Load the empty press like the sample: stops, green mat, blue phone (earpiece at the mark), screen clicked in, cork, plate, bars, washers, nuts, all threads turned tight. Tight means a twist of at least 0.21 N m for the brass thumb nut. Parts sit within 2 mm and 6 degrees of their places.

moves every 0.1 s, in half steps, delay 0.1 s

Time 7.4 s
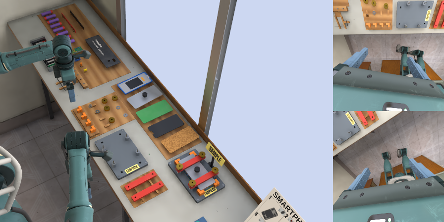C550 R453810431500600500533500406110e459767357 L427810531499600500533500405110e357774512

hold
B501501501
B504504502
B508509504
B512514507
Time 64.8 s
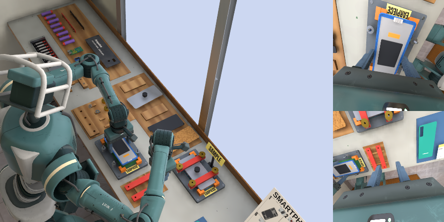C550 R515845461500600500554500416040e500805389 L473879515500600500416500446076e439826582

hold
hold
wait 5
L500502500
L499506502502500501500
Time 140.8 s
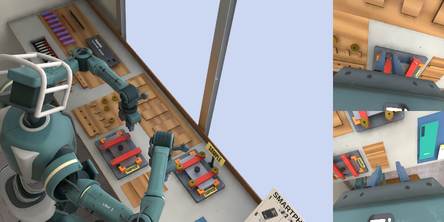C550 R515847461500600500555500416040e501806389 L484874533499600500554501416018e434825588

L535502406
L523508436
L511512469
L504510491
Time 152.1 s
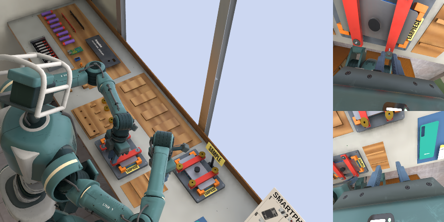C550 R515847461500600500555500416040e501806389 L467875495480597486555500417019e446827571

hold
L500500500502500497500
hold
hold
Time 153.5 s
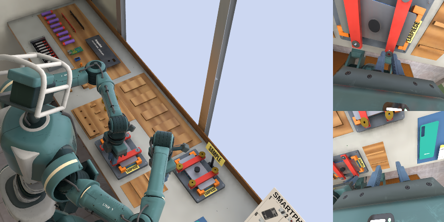C550 R515847461500600500555500416040e501806389 L467877496486599491555500417019e447825570

L500508500
L500508500
L500508500
hold
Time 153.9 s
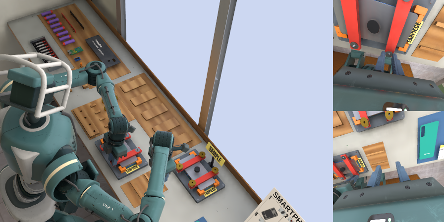C550 R515847461500600500555500416040e501806389 L467878496486599491555500417019e447826570

hold
L500502500500500500510
L500502500500500500508
hold
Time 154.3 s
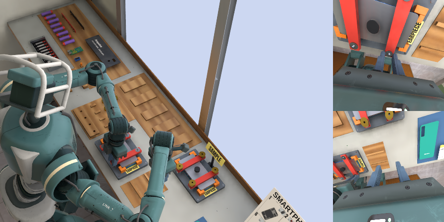C550 R515847461500600500555500416040e501806389 L467879495486599491555500417025e447826570

hold
L500498500
L501484503
L499470509500498500500
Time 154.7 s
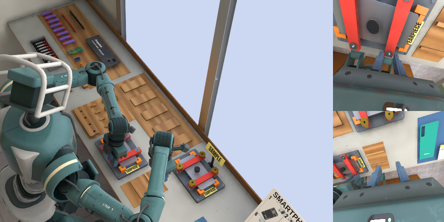C550 R515847461500600500555500416040e501806389 L467879496486599491555500417027e447826570

L491472547501494498500
L485484588502492497509
L482492615503490495500
L480498623506488494500
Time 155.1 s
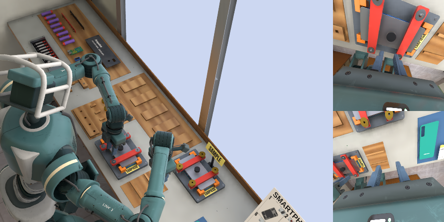C550 R515847461500600500555500416040e501806389 L465874509488599491559500419032e441823579

L480500623506488494500
L480500626505490496500
L480502626505490496500e400490566
L478502624506488494500
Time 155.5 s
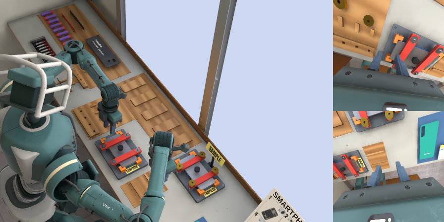C550 R515847461500600500555500416040e501806389 L460873537493600494566500425036e421823598

L478500624506488494500
L480502623506488494500
L483516613507488497500
L485530596507490497500
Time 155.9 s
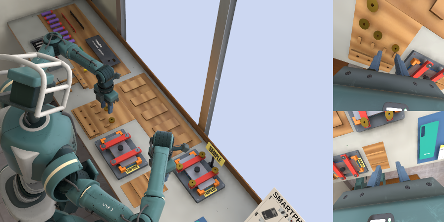C550 R515847461500600500555500416040e501806389 L455874564498600497573500431036e398822608

L491538558504494498500
L496534521
L501520503
hold
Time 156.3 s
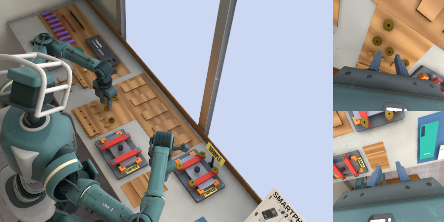C550 R515847461500600500555500416040e501806389 L454882575499600499575500434036e388824610

L501502498
hold
hold
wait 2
L501512498
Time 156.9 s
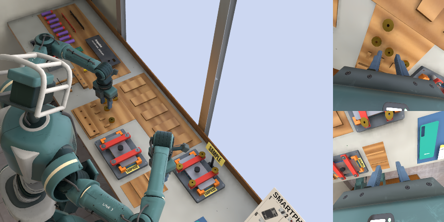C550 R515847461500600500555500416040e501806389 L454882575499600500575500434036e388825610

L502524497501498498500
L501530498
L502528501e500504500
L500518500
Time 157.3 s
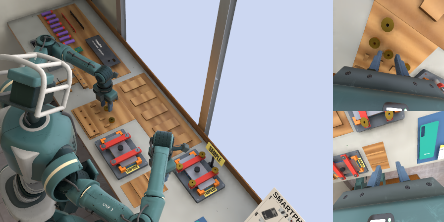C550 R515847461500600500555500416040e501806389 L454887574500600500576500435036e388827610

L500508500
hold
hold
L500500500500500500488
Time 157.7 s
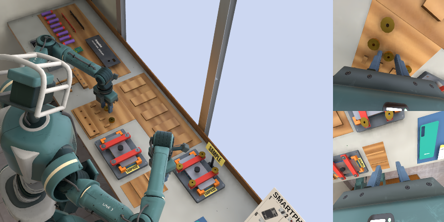C550 R515847461500600500555500416040e501806389 L454889574500600500576500435036e389827610

hold
hold
L500500500500500500495
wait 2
L500486500
